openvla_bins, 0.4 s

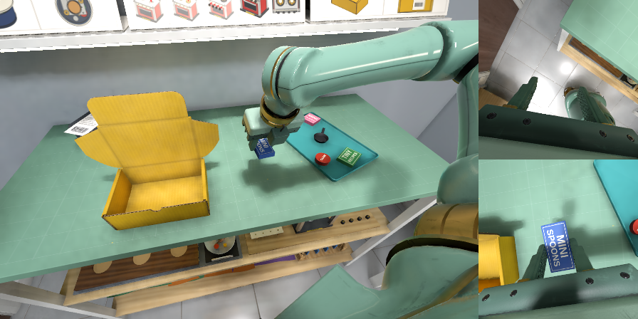R 56 -40 468, -11 38 92, 96 -20 20, 40. L -521 244 189, -11 56 82, 85 -37 37, 70. Base. Head -32 46. Camera 437, 0 -70 -72

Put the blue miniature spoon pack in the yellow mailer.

64 153 99 127 135 134 71 128 128 128 128 128 128 163 128 128 128 128 128
